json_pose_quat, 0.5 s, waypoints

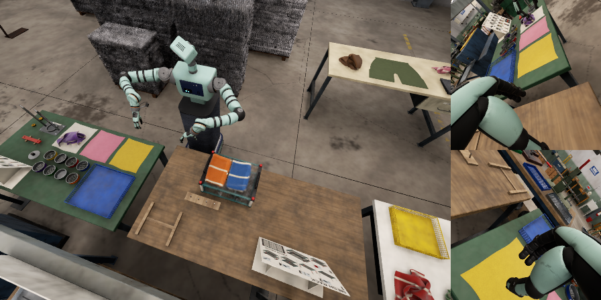R 493 -270 1043, 0 0 -100, 98 19 0, 30, tips 13 18 104, 17 61 105, 3 61 105. L 516 131 1050, -4 -1 -100, -43 90 1, 81, tips 13 10 103, 17 -89 104, 4 -90 105. Base. Camera 1174 566 2125, -52 -13 -85, -28 96 2
{"right": {"position": [0.493, -0.270, 1.043], "rotation": [0.000, 0.636, 0.772, 0.000], "gripper": 0.030, "thumb": [0.013, 0.018, 0.104], "index": [0.017, 0.061, 0.105], "middle": [0.003, 0.061, 0.105]}, "left": {"position": [0.516, 0.131, 1.050], "rotation": [0.020, 0.220, -0.975, 0.001], "gripper": 0.081, "thumb": [0.013, 0.010, 0.103], "index": [0.017, -0.089, 0.104], "middle": [0.004, -0.090, 0.105]}, "base": [0.000, 0.000, 0.000]}

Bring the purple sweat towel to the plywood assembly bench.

{"right": {"position": [0.492, -0.271, 1.043], "rotation": [0.000, 0.636, 0.772, 0.001]}, "left": {"position": [0.515, 0.130, 1.051]}, "base": [0.038, -0.159, 0.000]}
